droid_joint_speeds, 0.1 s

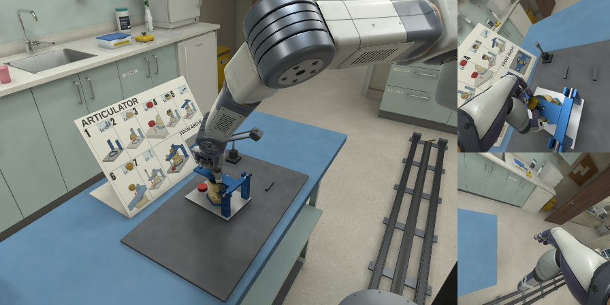R joints 106 15 -74 86 -111 99 -114, 583 2 538, 0 0 -100, 100 0 0, 96, tips 15 -12 123, 21 106 124, 4 106 125, -13 107 122, -28 104 102. L joints 53 100 -101 98 -37 10 116, 352 556 101, 0 0 -100, -98 19 0, 19, tips 17 -23 106, 17 -71 107, 6 -43 74, -10 -40 66, -22 -39 59. Torso joints 873. Base. Camera -317 792 630, 78 -32 -54, -38 -92 0

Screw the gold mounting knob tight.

[0.00, -0.01, 0.00, -0.02, 0.00, -0.01, -0.01, 0.00, 0.000, 0.000, 0.000, 0.000, 0.000, 0.000, 0.000, 0.000, 0.000, 0.000, 0.000, 0.000, 0.000, 0.000, 0.000, -0.42, 0.00, 0.33, 0.08, -0.24, -0.22, 0.46, 0.80, 0.000, 0.000, 0.000, 0.000, 0.000, 0.000, 0.000, 0.000, 0.000, 0.000, 0.000, 0.000, 0.000, 0.000, 0.000, 0.000, 0.000, 0.000, 0.00]
